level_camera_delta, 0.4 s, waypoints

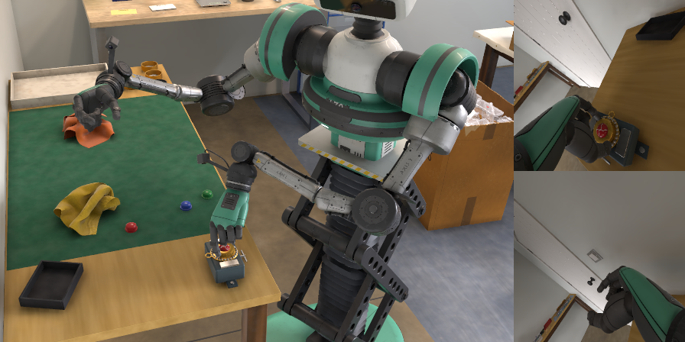R -313 602 1164, 52 10 -85, -85 -6 -53, 24, tips 15 20 124, 15 74 125, 6 44 75, -10 40 66, -21 39 59. L -59 915 1136, 1 100 2, 36 -2 93, 28, tips 15 -18 124, 15 -78 125, 6 -45 63, -10 -43 55, -22 -42 51. Base. Camera 983, 1 53 85, 100 -2 0

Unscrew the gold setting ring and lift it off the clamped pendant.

R501500500500500500499t500501500i499500500m500500500r500500500l500500500 L502496500501584501510t500508500i500495500m500500504r500501501l500501501 B500500500
